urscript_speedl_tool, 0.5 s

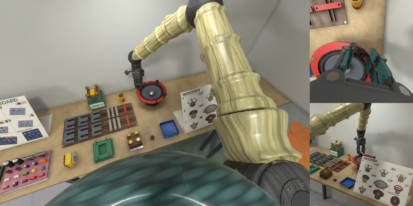R -123 706 734, 0 100 1, 8 -1 100, 40. Base. Head -19 52. Camera 846, 0 79 62, 100 0 0

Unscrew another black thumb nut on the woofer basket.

speedl(in_tool([0.000, 0.000, 0.015, 0.00, 0.00, 0.00]), a=5)
rq_move(221)
set_base([0.000, 0.000, 0.000])
set_head([0.00, 0.00])
